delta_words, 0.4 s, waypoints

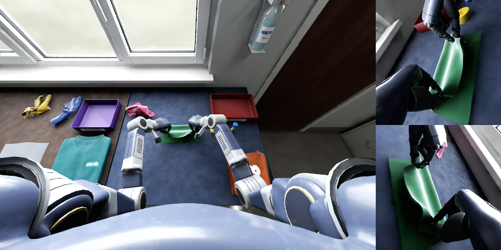R 36 730 381, 0 100 0, -75 0 67, 0, tips 18 38 124, 16 55 126, 6 45 62, -10 43 56, -22 42 51. L -132 731 364, 0 100 0, -72 0 -69, 0, tips 14 -50 123, 15 -64 125, 7 -45 63, -10 -43 56, -22 -42 51. Base. Head 0 60. Camera 777, 0 87 50, 100 0 0

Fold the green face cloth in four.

R right 4 down 14 near 14 tipaway 0t503541475i511454469m500499501r500500500l501499501 L left 1 down 14 near 16 tipaway 0t507463476i509542476m500500500r500500500l501501501
